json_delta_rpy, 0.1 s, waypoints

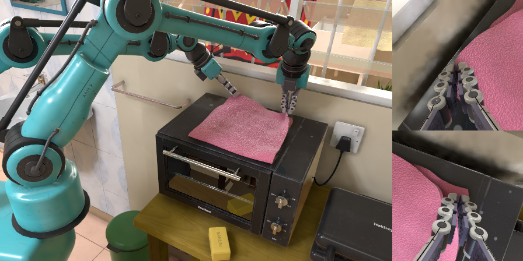R 458 -743 312, 33 -8 -94, -24 -97 0, 3. L 544 -570 312, 29 -61 -74, -90 -43 0, 3. Camera -456 -592 784, 84 12 -54, 15 -99 1

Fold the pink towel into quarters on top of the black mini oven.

{"right": {"position": {"x": 9.7, "y": -6.0, "z": -20.4}, "rotation": {"roll": 0.0, "pitch": 0.0, "yaw": 0.4}, "grip": 0.13}, "left": {"position": {"x": 8.7, "y": -2.3, "z": -20.0}, "rotation": {"roll": 1.2, "pitch": 0.5, "yaw": 0.2}, "grip": 0.13}}
